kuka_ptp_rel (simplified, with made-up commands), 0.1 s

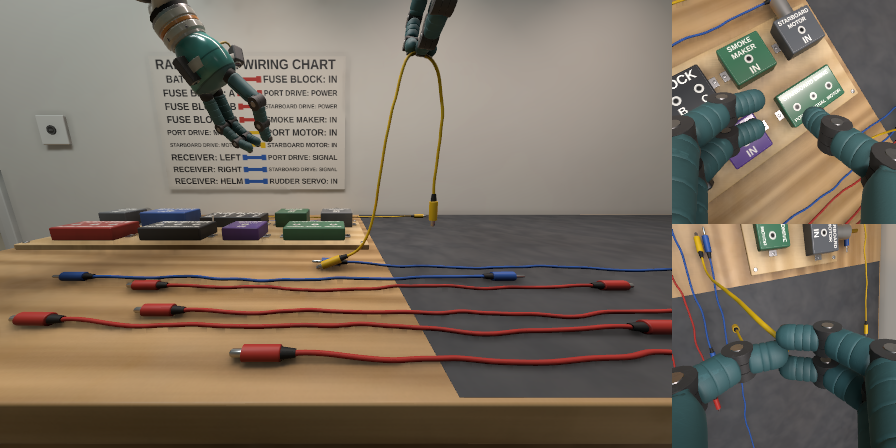R joints 129 66 -63 107 98 -94 77, 509 -104 268, 38 13 -91, 92 -11 37, 0, tips 0 -6 129, 12 3 131, -12 4 131. L joints 103 70 -52 94 -80 73 -73, 607 140 189, 33 -47 -82, -58 -78 22, 26, tips 0 22 146, 12 -21 147, -12 -21 147. Torso joints 396. Base. Head 0 13. Camera 190 0 125, 98 0 -22, 0 -100 0

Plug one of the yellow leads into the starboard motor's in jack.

R: PTP_REL {A1 0.67, A2 -0.22, A3 0.38, A4 -1.13, A5 0.45, A6 -0.90, A7 -0.59}
R: GRIP(0.3)
L: GRIP(25.9)
